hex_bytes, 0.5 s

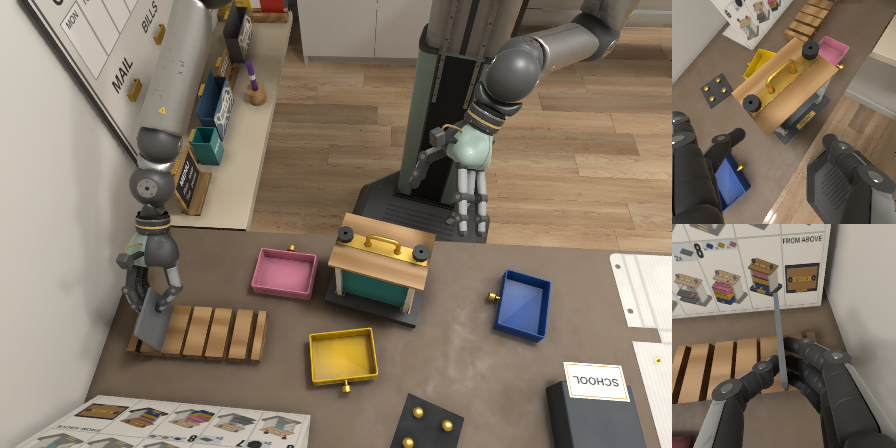R -377 775 285, -11 70 -70, -99 -3 13, 0, tips 0 -10 144, 23 7 146, 0 7 147, -23 7 146. L 151 640 428, -43 81 -39, -44 19 88, 89, tips 0 54 145, 23 -102 130, 0 -53 147, -23 -102 129. Base. Camera 1661, -3 86 51, 100 3 0

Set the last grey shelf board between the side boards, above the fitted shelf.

8077F37FA800800800FFF8008008008008008008007F27F280080080080080080080080080049B800800800800800800800800800800800800800800800
